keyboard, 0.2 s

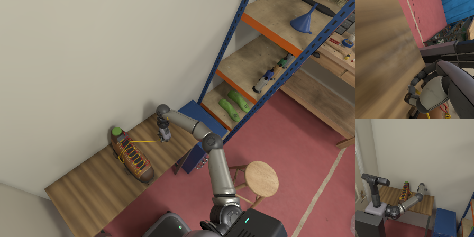R 67 970 452, -37 93 -2, 69 26 -68, 0, tips 14 31 91, 16 44 92, 6 37 54, -8 35 49. Base. Camera 1043, 14 84 52, 99 -17 0

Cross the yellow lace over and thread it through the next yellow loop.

> d17 f20 s6 k3 l7
